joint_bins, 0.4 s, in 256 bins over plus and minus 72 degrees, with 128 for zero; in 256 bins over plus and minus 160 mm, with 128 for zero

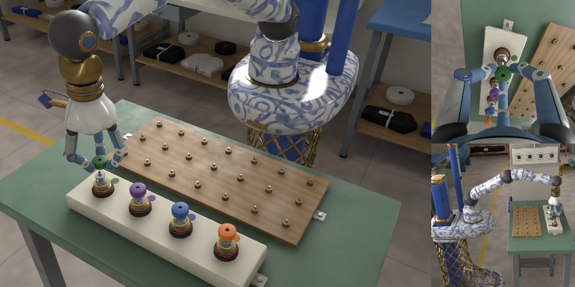R joints 8 53 -2 49 1 79 -172, 664 -98 997, -1 0 -100, -95 31 1, 26, tips 0 -21 146, 18 10 146, -17 10 146. Torso joints 542. Base. Camera 1065 374 1498, -69 -38 -62, -50 87 2

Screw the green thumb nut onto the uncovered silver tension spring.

129 130 128 126 128 128 127 20 128 128 128 128 127 127 127 128 129 128 128 128 128
